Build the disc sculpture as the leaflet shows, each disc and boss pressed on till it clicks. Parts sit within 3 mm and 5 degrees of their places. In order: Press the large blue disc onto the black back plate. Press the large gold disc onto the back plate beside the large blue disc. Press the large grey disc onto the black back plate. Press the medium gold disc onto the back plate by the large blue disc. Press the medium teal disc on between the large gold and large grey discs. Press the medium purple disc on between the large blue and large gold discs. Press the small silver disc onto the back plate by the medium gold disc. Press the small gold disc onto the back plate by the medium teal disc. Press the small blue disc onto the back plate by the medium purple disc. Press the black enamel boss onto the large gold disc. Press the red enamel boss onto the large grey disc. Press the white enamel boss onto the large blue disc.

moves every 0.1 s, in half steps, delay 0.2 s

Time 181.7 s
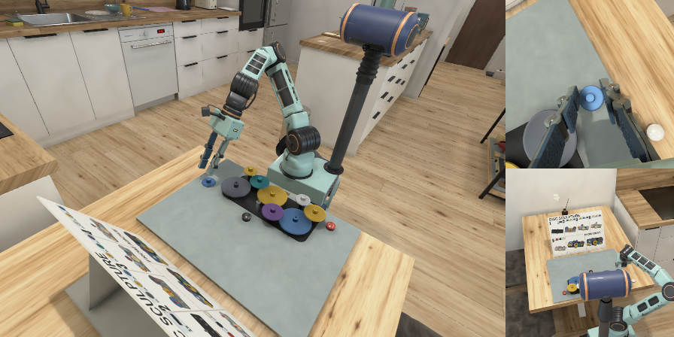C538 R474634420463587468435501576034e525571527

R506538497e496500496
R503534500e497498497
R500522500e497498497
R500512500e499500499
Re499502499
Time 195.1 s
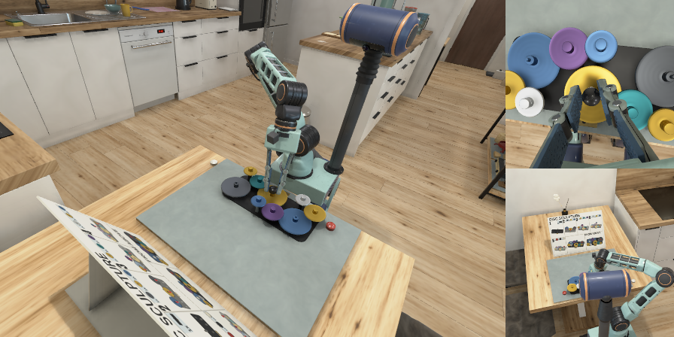C538 R528635403492595470403500525026e511569509

Re499502499
R499514499
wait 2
R499508499
R499500499
hold
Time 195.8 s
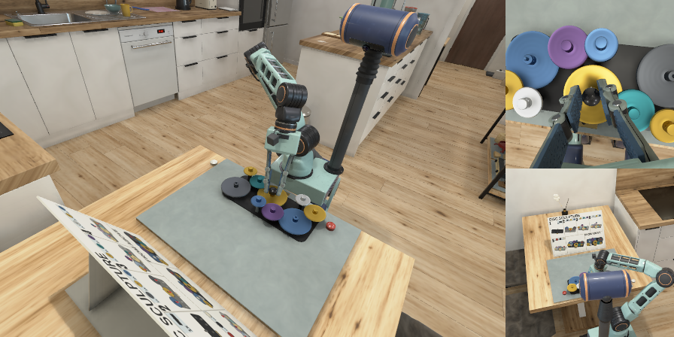C538 R528636403492595470403500526026e511569509

R499498499
hold
hold
R499498499500500500515
R499498499500500500513
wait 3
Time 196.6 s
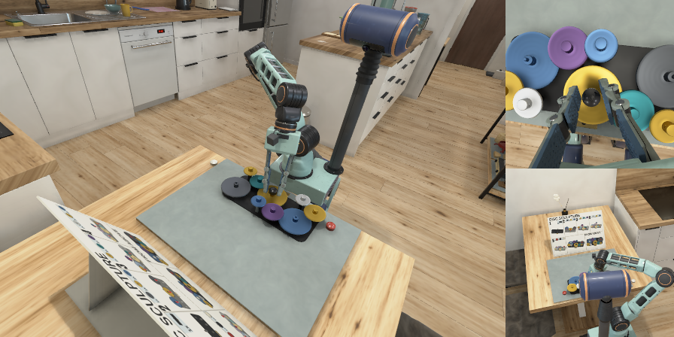C538 R527635402492595470403500526039e511569509

hold
R501484499
R506466497500498500500
R524460487499488499500
R541464476497476500506e483500472
R547474471497468500500
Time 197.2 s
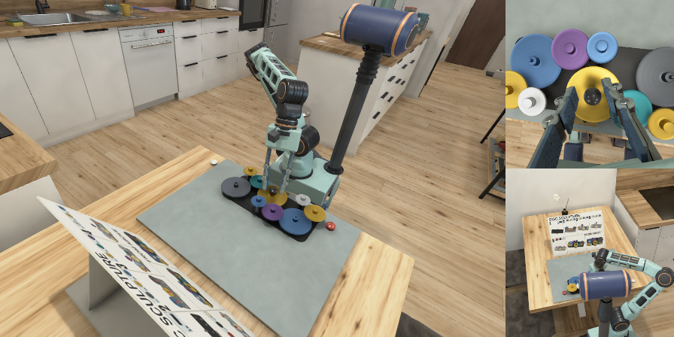C538 R530630401494595469402501522039e511568508

R545486472497464500500
R543494475496464499500
R540494475496464499500
R537496478497464497500
R537498478497464497500
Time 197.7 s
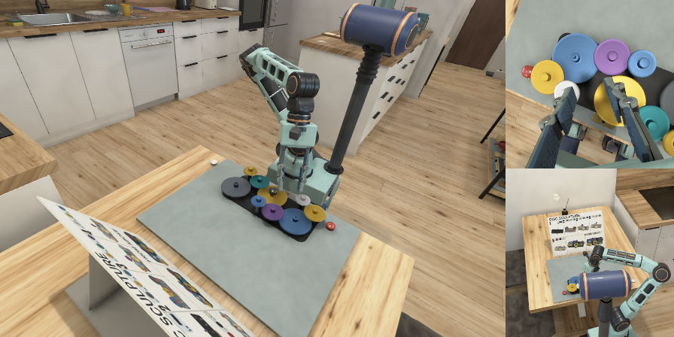C538 R541625395503594466400501493045e505570498

R535500479496464499500e469518460
R535500479496464499500
R535502479496464499500
R535502479496464499500
R537502478496464499500
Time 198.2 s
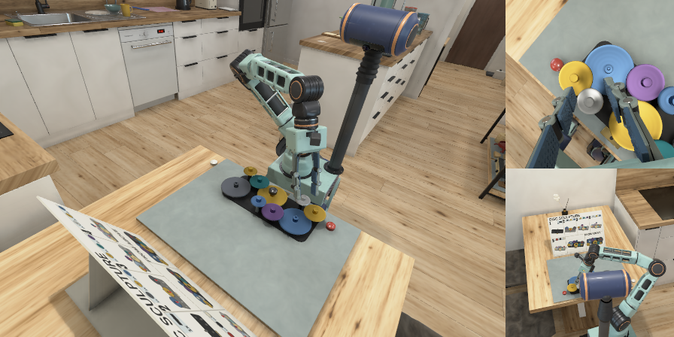C538 R552625388517593468410501456045e498574487

R540504478496464499500
R540506478496466499500
R541508476497466497500
R544518473497464497500
R544528473496468499500e489524435
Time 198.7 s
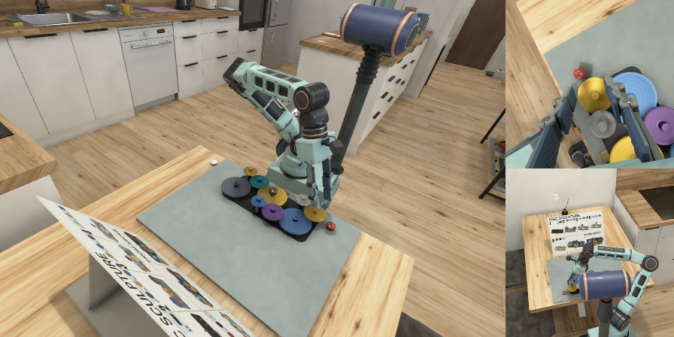C538 R562626383528592472428501430045e494577472

R533532482497478500500
R518532490499490499500
R507520496
hold
hold
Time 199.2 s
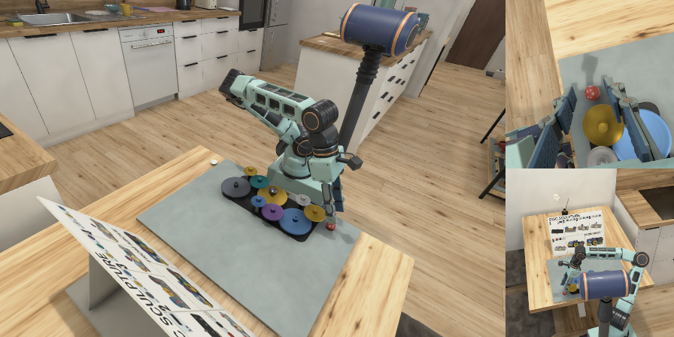C538 R570634378534591478445500417045e492581462

hold
R500512500
R501524501
R501534501
R500538500
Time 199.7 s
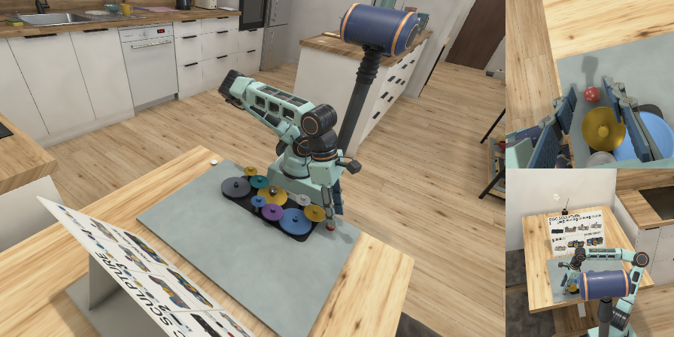C538 R571637378534591477444500417045e491582462

R500534500
R500524500
R500512500
hold
hold
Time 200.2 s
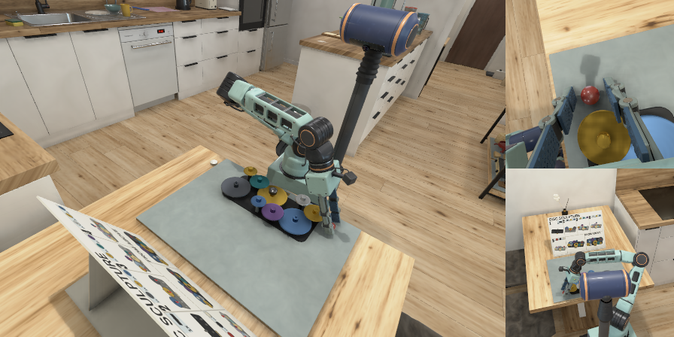C538 R571644378534591477444500417045e490583461

R500500500500500500460
R500500500500500500460
R500500500500500500460
R500500500500500500460
hold
hold
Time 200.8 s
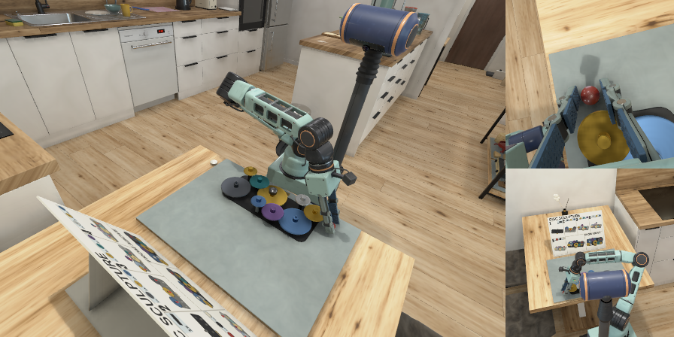C538 R571644378534591477444500417027e490583461

hold
hold
R500482500
R500462500
R500440500
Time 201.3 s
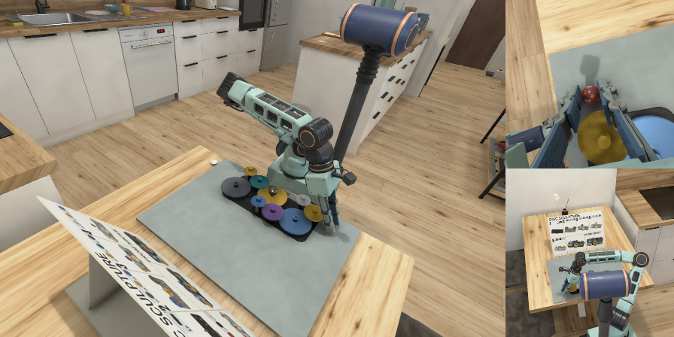C538 R571643378534591477444500417026e491583462

R500428500
R500436500
R500456500
R500478500
hold
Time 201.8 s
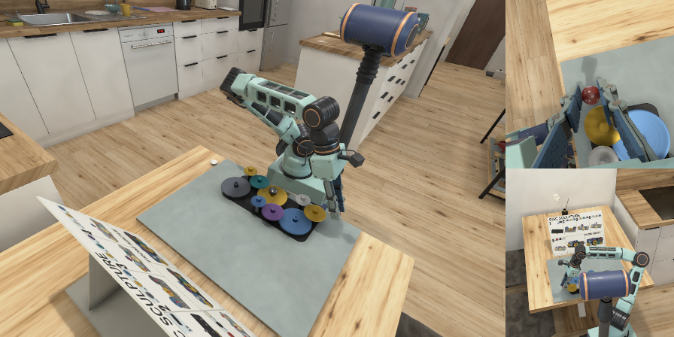C538 R571628378534591477444500417026e494579462

hold
R500500500
hold
R496496501
R486488506
R466486517500506500500e487510527
R443490528500516500500e483514554
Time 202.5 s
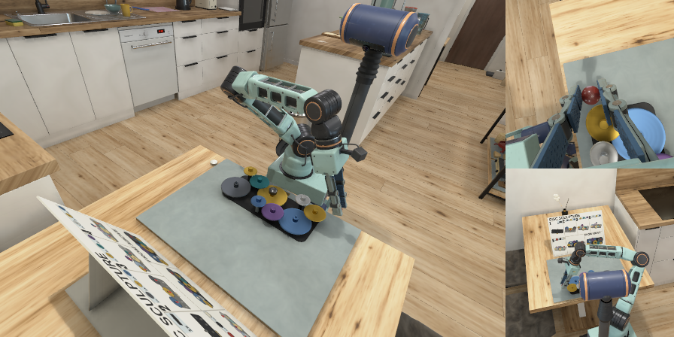C538 R570625378534591477444500417026e493579463

R430496532500526500500e485510573
R432498531501532501500e495502575
R439498529501534501500
R446500525501534501500
R448500524501536501500
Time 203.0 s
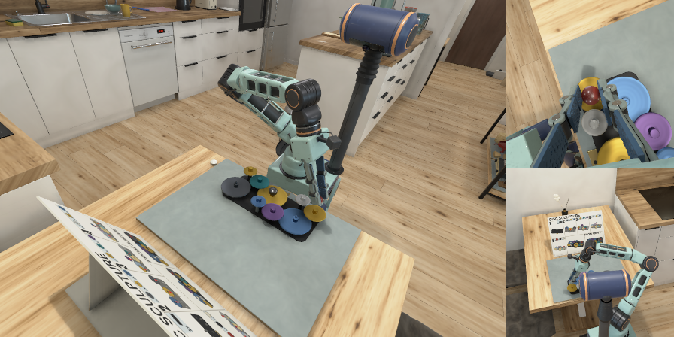C538 R554623385528591470428500431026e491581482

R452500522501534501500
R453500521500534500500
R453500521501536499500
R455500522501536499500e521494547
R456500521501534501500e521494544
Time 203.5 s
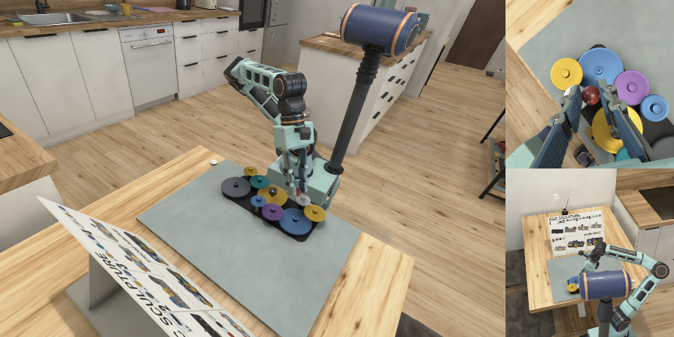C538 R540623392517591462409500458026e495579499

R455500520501536501500e525490543
R455500520501536501500
R455500522500534500500
R455500522500534500500
R452502522501536501500
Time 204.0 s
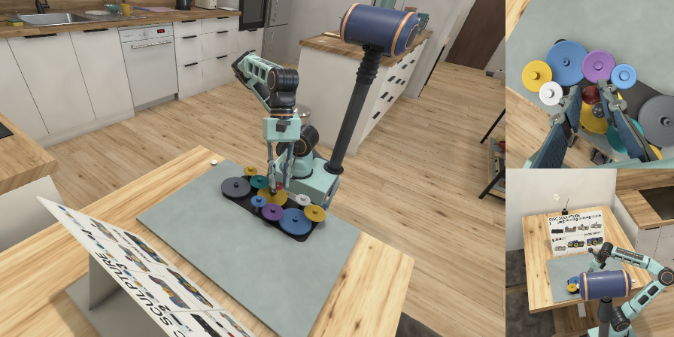C538 R527623397504591459400500491026e502577510

R450502524501536501500e530490527
R446500525500534500500
R445500527500534500500
R439504529501534501500
R430506532501534501500e525496523
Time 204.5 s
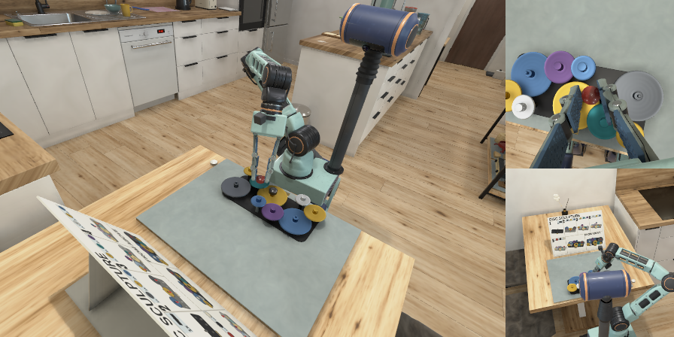C538 R513624404490591460403501524026e510575519

R436510529500526500500
R455514522
R473512513501504501500
hold
hold
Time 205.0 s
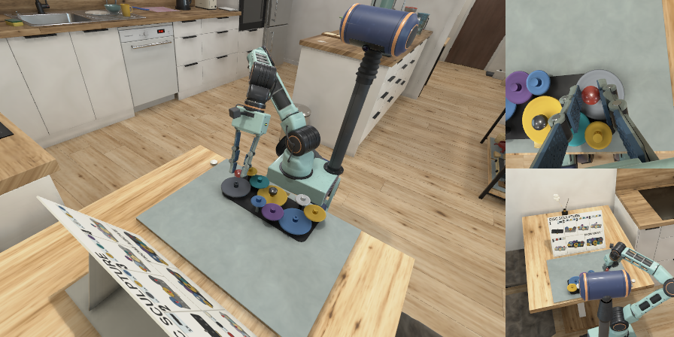C538 R498626411482591463411500545026e514576524

hold
R501514501
R501528501
R501534501
R503532500
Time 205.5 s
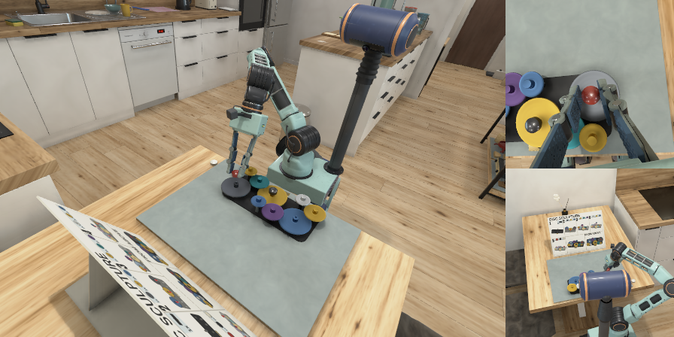C538 R498629411481591464411500545026e514576524

R503528500e493508504
R500522500
R500518500
R499518499
R499516499
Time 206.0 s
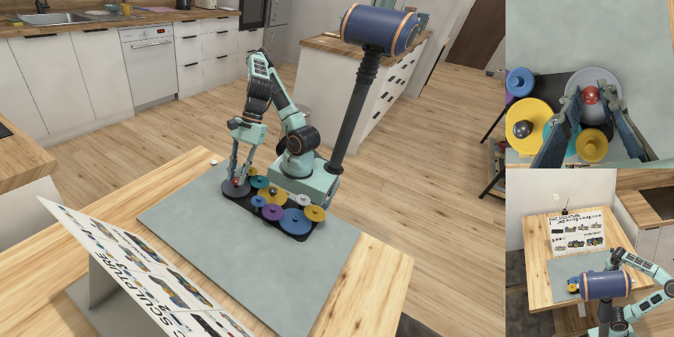C538 R498636411481591464411500545026e513577525

hold
hold
R499508499
R499500499
R499498499
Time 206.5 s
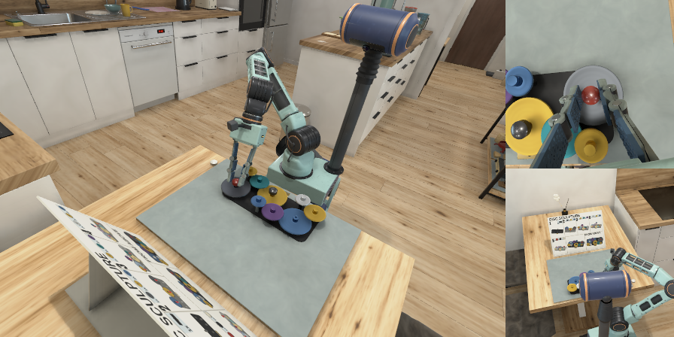C538 R498636412481591463411500545026e513577525

R499498499500500500500
hold
hold
R499498499500500500515
R499498499500500500513
hold
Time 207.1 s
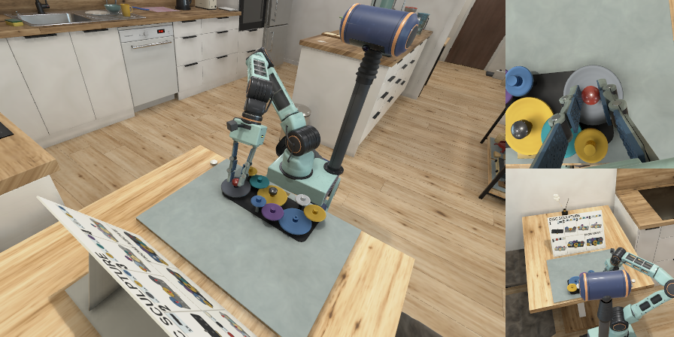C538 R498636411482591464411500545029e513577525

hold
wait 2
R499484501
R494468508500502500500
R480462534499510501500
R464466561499518501507e527518544
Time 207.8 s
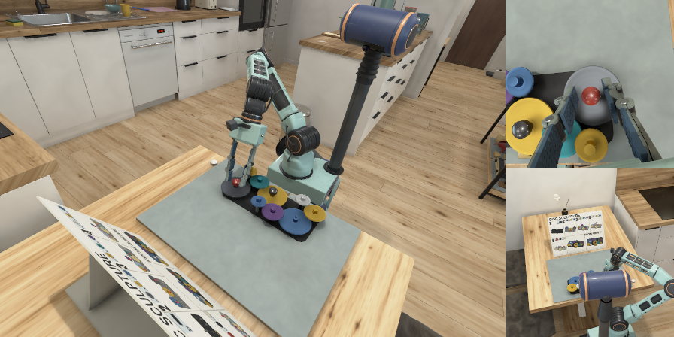C538 R498633412482591464411500545039e514577525

R457476573499528501500e534520551
R456490575497534503500
R457498573497534503500
R459502569499534501500
R459504569500536503500e545504529
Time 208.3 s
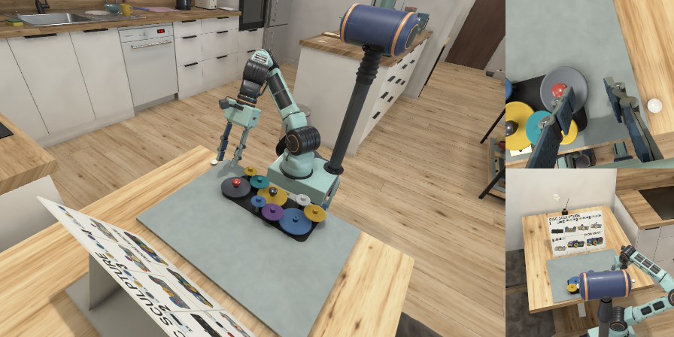C538 R487627429472590467424500565046e525581538

R457510573499536504500e545508529
R457526570499532504500e542512529
R463540565500528503500e535514524
R477542542500518500500
R490536518500508500500
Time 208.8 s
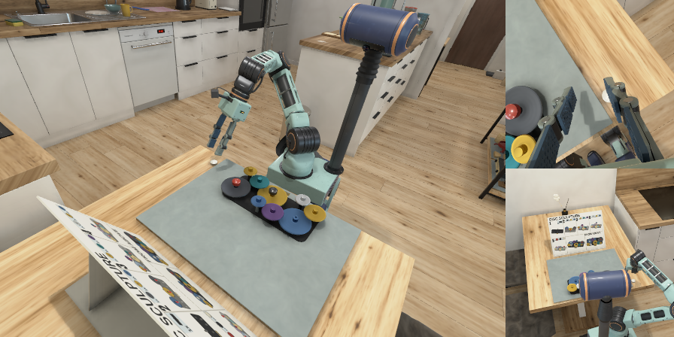C538 R476631448460588475448500585046e536585547

R497522506
hold
hold
hold
R503510494500504500500
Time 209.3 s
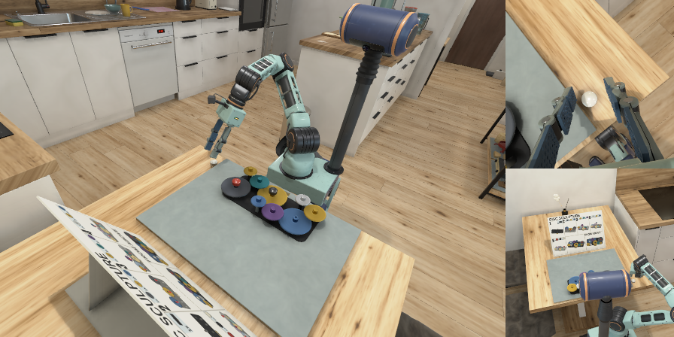C538 R473637452459588478453500588046e538586548

R509522492500510500500
R510534490500514500500
R507538493500514500500
R503534497500510500500e497490491
R500524500
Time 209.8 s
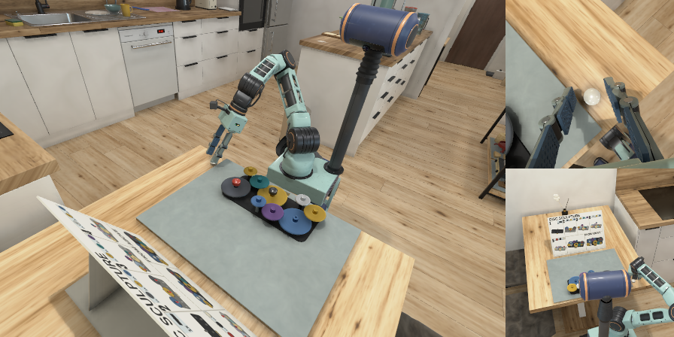C538 R475644450457588482461500592046e539581545

R500522503501500499460
R500520503504500499460
R499520504504500499460
R497520508506500500460
hold
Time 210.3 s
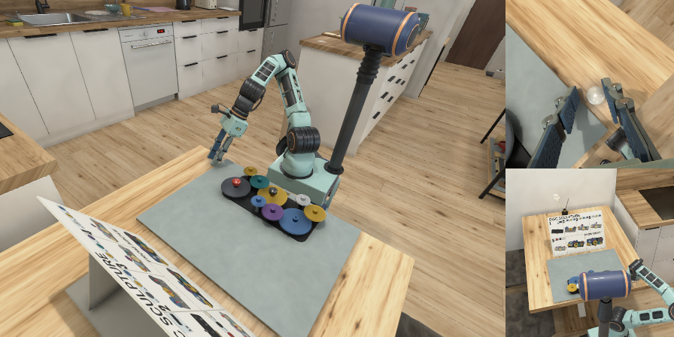C538 R476645449456588479462503592028e539582545

hold
hold
hold
hold
R497522508506502497540
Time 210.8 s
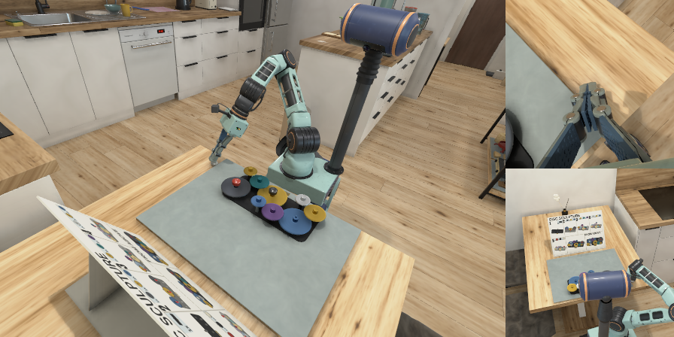C538 R476644449456587480462502592000e539582545

hold
hold
hold
hold
hold
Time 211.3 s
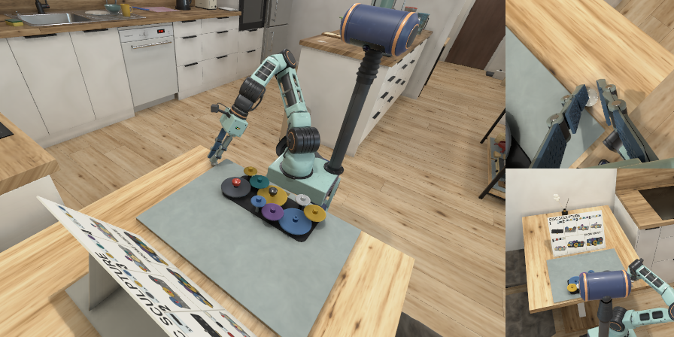C538 R475645450456588481463501593042e539581545

R503512506
R503502506
R503488506
R501470501
R499456499
